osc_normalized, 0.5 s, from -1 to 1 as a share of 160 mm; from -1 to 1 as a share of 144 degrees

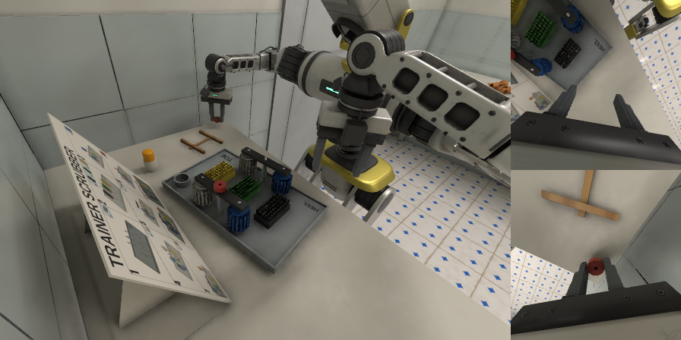R 194 -456 38, 0 0 -100, 70 -71 0, 29. L 280 150 222, 0 0 -100, -68 73 0, 68. Base. Camera 664 355 511, -51 -60 -61, -79 61 7

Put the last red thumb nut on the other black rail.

[0.452, 0.610, 0.262, 0.001, 0.000, 0.257, 1.00, 0.000, 0.000, 0.000, 0.000, 0.000, 0.000, -0.24, 0.000, 0.000, 0.000]
